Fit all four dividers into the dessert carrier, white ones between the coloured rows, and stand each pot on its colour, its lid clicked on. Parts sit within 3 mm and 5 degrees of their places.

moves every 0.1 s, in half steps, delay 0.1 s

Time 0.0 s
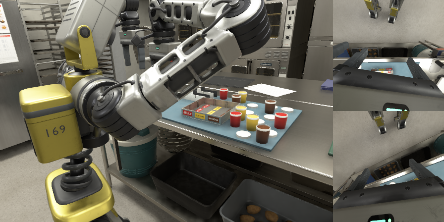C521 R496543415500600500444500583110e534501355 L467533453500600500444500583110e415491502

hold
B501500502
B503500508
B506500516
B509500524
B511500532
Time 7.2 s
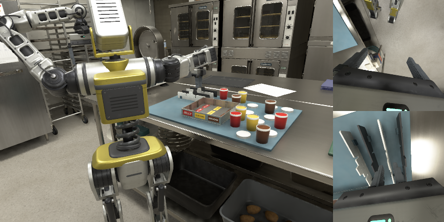C521 R548599606500600500567500575026e550537534 L404533504500600500404500471110e343492469

R500540502
R498524500
R498508500500500500474
hold
hold
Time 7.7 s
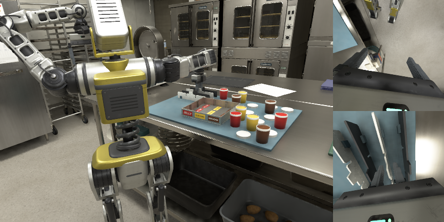C521 R549607606500600500568500574021e550540535 L404533504500600500404500471110e343492469

hold
R500496500
R500476500
R502454498500502500500
R504432481500518500500e521472477
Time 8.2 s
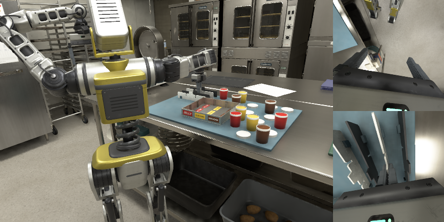C521 R549605606500600500567500574003e550539535 L404533504500600500404500471110e343492469

R505422461500536500500e539472456
R509438434500544500500e554486438
R514460411500546500500
R515478401498546500500
R515490399498546502500
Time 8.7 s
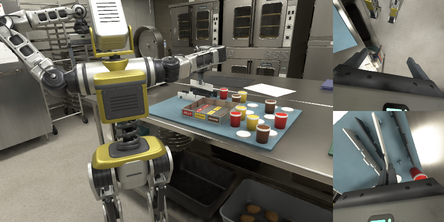C521 R551588592501600501587499549003e562535520 L404533504500600500404500471110e343491469

R514498397498548500500
R516500395498548500500
R516500397498546500500e524554408
R514500397498546500500e514554413
R514502397498548500500e509536406
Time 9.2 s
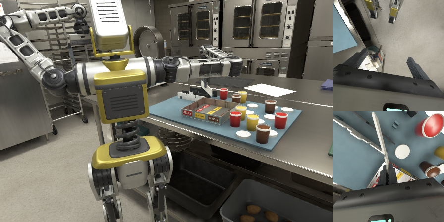C521 R554587564500600501600500506003e572548495 L404533504500600500404500471110e343492469

R516502395498548500500e505514400
R516500395498546500500e498498397
R516500397498546502500e491484390
R516504397498548502500e482468383
R515506403498546500500e473462391
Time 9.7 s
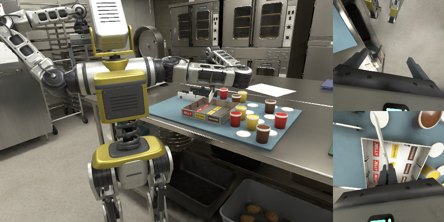C521 R558587535500600501592500462003e572551466 L404533504500600500404500471110e343491469

R510512426498536498500e474474413
R508518453500524500500
R505512477500512500500
hold
R500502500498500500500
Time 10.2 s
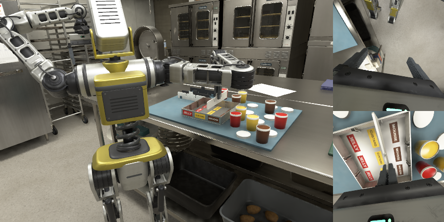C521 R561590518500600501577500437003e566546446 L404533504500600500404500471110e343492468

hold
R500502500
R500512500500502500500
R502528502
R502542502
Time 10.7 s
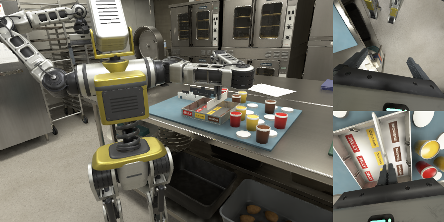C521 R561592518500600500577500436003e566546446 L404533504500600500404500471110e343492468

R500550500
R500548500e498514498
R500540500e498514498
R500524500e499502496
R500508500500500500523e500502500
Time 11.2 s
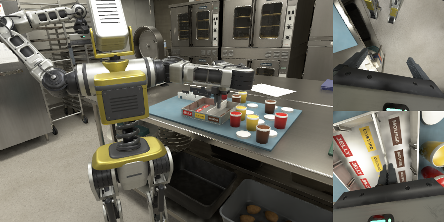C521 R561604518500600500577500436003e566548446 L404533504500600500404500471110e343492468

R500500500e500504502
Re500500500
hold
R500496500
R500476500
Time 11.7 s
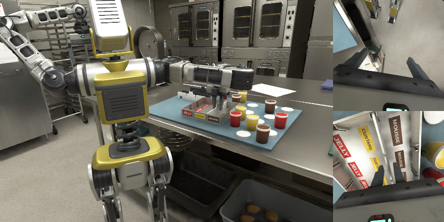C521 R561605518500600500577500436026e566548446 L404533504500600500404500471110e343492468

R498454500
R495448509500498500500
R491454523500490500500
R479472553500468500500e526498559
R467490581500448500500e532498590
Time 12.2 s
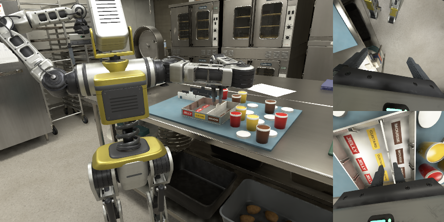C521 R560595520500600500579500439026e567546449 L404533504500600500404500471110e343492468

R461498596500438500500e529496611
R457502599500434500500e520490618
R457502599500432500500e510492618
R457500601500432500500e501492613
R459500600502434502500
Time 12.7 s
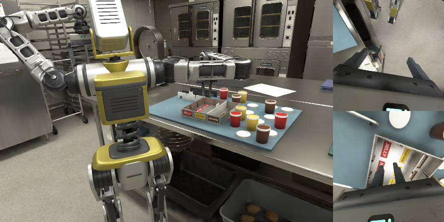C521 R549593546500600500600500493026e574545479 L404533504500600500404500471110e343492468

R459500600502434502500
R459500600502434500500
R459500598502434500500
R461500596500438500500
R465502587500446500500
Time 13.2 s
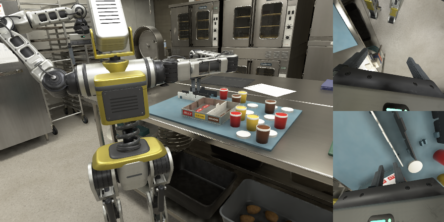C521 R538593574500600500584500554026e568543508 L404533504500600500404500471110e343492468

R476512560502468500500
R490520530
R499514510502498500500
hold
hold
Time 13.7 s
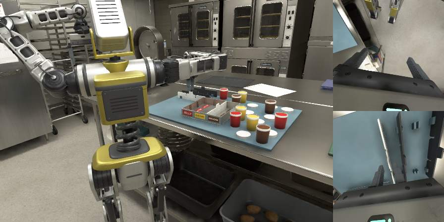C521 R532596588500600500567500574026e561543522 L404533504500600500404500471110e343492468

hold
hold
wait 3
R502522500500502500500
R502544500
R502548500
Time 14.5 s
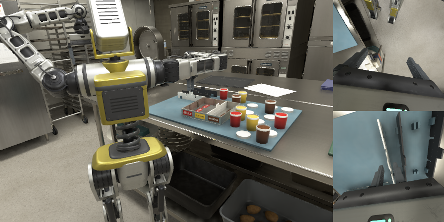C521 R532598588500600500567500574026e561543522 L404533504500600500404500471110e343492468

R500540500e501500504
R500524500
R500508502500500500474
R500502500500500500500
hold
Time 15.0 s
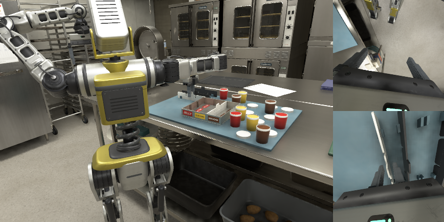C521 R533607588500600500567500574011e561544522 L404533504500600500404500471110e343492468

hold
R500496500
R500476500
R500450500500502500500
R501428496500510500500
